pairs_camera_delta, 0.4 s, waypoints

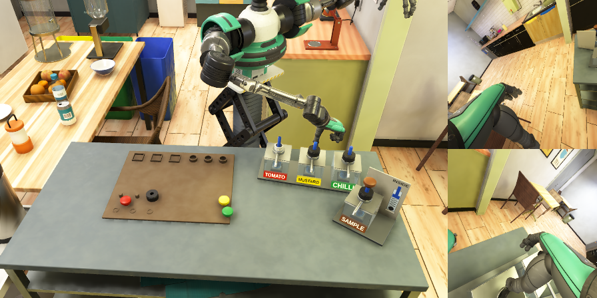R 381 -26 1359, 4 76 64, 90 -31 30, 71, tips 22 4 124, 24 90 125, 6 90 125, -10 40 66, -22 39 60. L 683 -555 1477, 1 77 64, -65 -48 59, 96, tips 15 12 123, 21 -106 124, 4 -106 125, -13 -107 122, -28 -104 102. Base. Camera 985, -1 -77 -64

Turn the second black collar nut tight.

R: position x=-10 y=+22 z=-27 rotation rx=+0.0 ry=+0.0 rz=-0.4 grip=+1 thumb thumb_x=-10 thumb_y=-1 thumb_z=-1 index index_x=+0 index_y=+0 index_z=+0 middle middle_x=+0 middle_y=+0 middle_z=+0 ring ring_x=+0 ring_y=+0 ring_z=+0 little little_x=+0 little_y=-1 little_z=+0 | L: position x=-1 y=+0 z=+0 rotation rx=+0.0 ry=+0.0 rz=-0.1 | base forward=+0 left=+0 turn_left=+0.0
